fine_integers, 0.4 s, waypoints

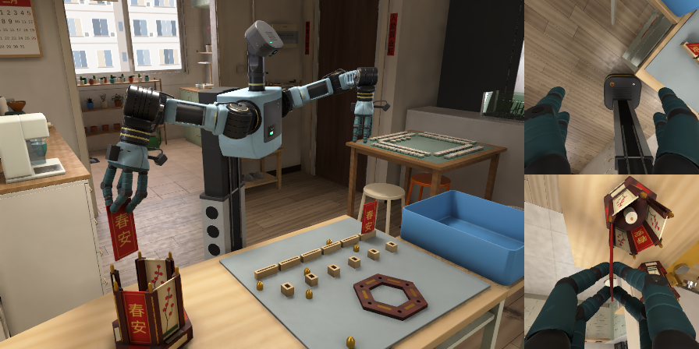R 49 -765 305, -10 -36 -93, 96 -28 1, 0, tips 18 -7 130, 19 7 131, -19 7 131, -19 -6 131. L 430 129 291, 0 0 -100, 0 -100 0, 112, tips 19 66 131, 19 -66 131, -19 -66 131, -19 66 131. Base. Camera 606 -1351 620, -35 88 -32, 93 37 -1
4903,-76484,30531,22973,17246,-4417,0,1834,-703,13022,1857,660,13081,-1857,730,13078,-1857,-614,13127,42980,12936,29089,-31407,-11,28,11170,1856,6611,13104,1857,-6608,13104,-1857,-6608,13104,-1857,6614,13101,0,0,0

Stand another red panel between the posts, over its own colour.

4741,-76467,20859,23094,17045,-4629,0,1836,326,12539,1857,-1149,12169,-1857,-1132,12109,-1857,1453,12030,42973,12931,29092,-31414,-14,41,11170,1856,6611,13104,1857,-6608,13104,-1857,-6608,13104,-1857,6614,13101,-1,-1,4
